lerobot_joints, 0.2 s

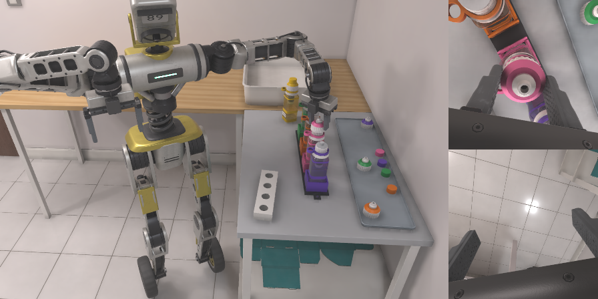R joints 132 52 -103 114 -58 99 -118, 348 -204 365, 0 0 -100, 0 100 0, 110. L joints 64 90 -61 112 -97 101 132, 327 472 201, -8 19 -98, 93 37 0, 49. Torso joints 475. Base. Camera 1237 -276 903, -75 32 -58, 40 92 -2
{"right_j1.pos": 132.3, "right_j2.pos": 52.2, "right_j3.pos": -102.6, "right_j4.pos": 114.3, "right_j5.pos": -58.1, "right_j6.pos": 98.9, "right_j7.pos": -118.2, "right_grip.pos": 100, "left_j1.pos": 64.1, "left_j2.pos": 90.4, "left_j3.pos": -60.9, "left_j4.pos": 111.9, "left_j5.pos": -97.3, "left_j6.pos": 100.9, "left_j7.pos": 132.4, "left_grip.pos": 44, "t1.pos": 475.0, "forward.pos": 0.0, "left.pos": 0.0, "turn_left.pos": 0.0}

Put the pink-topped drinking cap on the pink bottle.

{"right_j1.pos": 132.3, "right_j2.pos": 52.1, "right_j3.pos": -102.6, "right_j4.pos": 114.3, "right_j5.pos": -58.1, "right_j6.pos": 98.9, "right_j7.pos": -118.2, "right_grip.pos": 100, "left_j1.pos": 63.3, "left_j2.pos": 90.5, "left_j3.pos": -61.5, "left_j4.pos": 112.0, "left_j5.pos": -97.8, "left_j6.pos": 99.5, "left_j7.pos": 132.5, "left_grip.pos": 35, "t1.pos": 475.0, "forward.pos": 0.0, "left.pos": 0.0, "turn_left.pos": 0.0}
